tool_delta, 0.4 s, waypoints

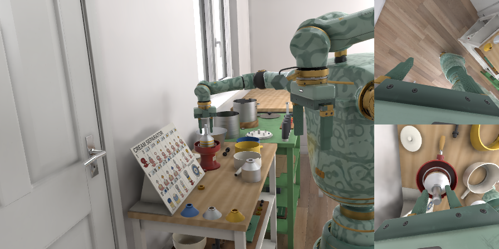R 60 469 1739, 0 100 0, 100 0 5, 42. L 259 238 764, 0 100 0, -16 0 99, 110. Base. Camera 662, -2 24 97, 100 8 0

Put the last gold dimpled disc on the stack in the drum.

R490501446500500500500 L500500500 B500500500
